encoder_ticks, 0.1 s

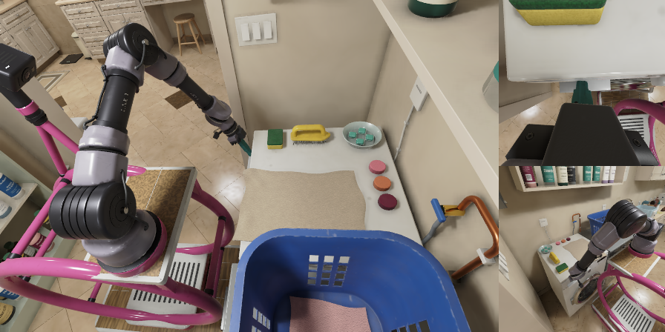R joints -91 62 -22 102 -22 21 99, 469 429 803, 41 -6 -91, -13 -99 0, 0. Camera 653 -345 1639, -16 63 -76, 99 9 -13
1010,2756,1797,3206,1793,2285,3179,0

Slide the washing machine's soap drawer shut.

1011,2759,1793,3203,1792,2284,3179,0
